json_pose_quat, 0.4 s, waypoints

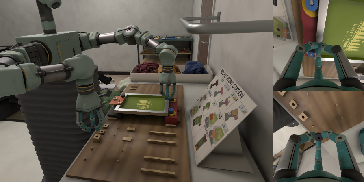R 354 -313 139, 0 0 -100, 39 -92 0, 18, tips 0 -17 146, 16 8 147, -14 8 146. L 626 49 108, 0 0 -100, -81 -59 0, 0, tips 0 6 146, 7 -5 146, -7 -5 146. Base. Camera 661 -829 521, -21 90 -39, 98 21 -6
{"right": {"position": [0.354, -0.313, 0.139], "rotation": [0.002, 0.980, 0.197, 0.000], "gripper": 0.018, "thumb": [0.000, -0.017, 0.146], "index": [0.016, 0.008, 0.147], "middle": [-0.014, 0.008, 0.146]}, "left": {"position": [0.626, 0.049, 0.108], "rotation": [0.000, 0.890, -0.455, -0.001], "gripper": 0.000, "thumb": [0.000, 0.006, 0.146], "index": [0.007, -0.005, 0.146], "middle": [-0.007, -0.005, 0.146]}, "base": [0.000, 0.000, 0.000]}

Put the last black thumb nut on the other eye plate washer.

{"right": {"position": [0.359, -0.175, 0.150], "rotation": [-0.002, 0.797, 0.604, 0.003], "gripper": 0.003, "thumb": [0.000, -0.005, 0.141], "index": [-0.002, 0.000, 0.137], "middle": [0.002, 0.000, 0.137]}, "left": {"thumb": [0.000, 0.003, 0.145], "index": [0.003, -0.003, 0.144], "middle": [-0.003, -0.002, 0.144]}}
